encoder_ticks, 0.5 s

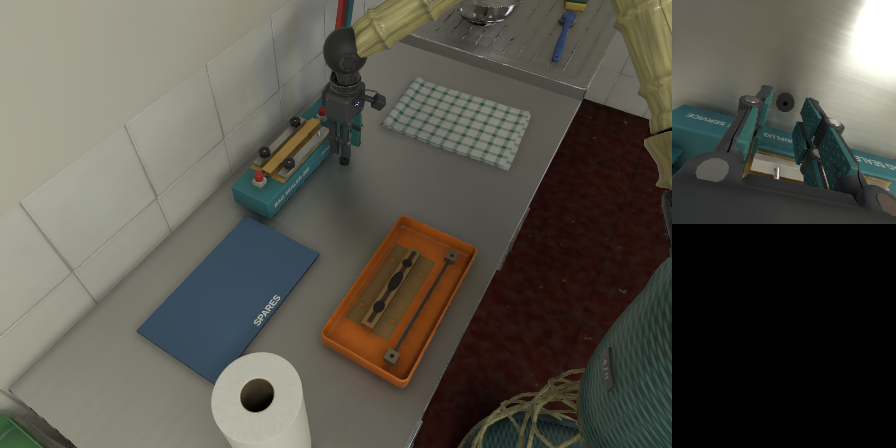R joints 147 46 12 104 -56 -58 39, 697 -462 64, -1 1 -100, 30 95 0, 33. Torso joints 608. Base. Camera 520 365 832, 15 -60 -78, -97 -23 -1
3721,2573,2189,3230,1411,1386,2492,33,608,0,0,2048

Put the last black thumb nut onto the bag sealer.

3689,2563,2179,3235,1399,1430,2508,33,608,0,0,2048
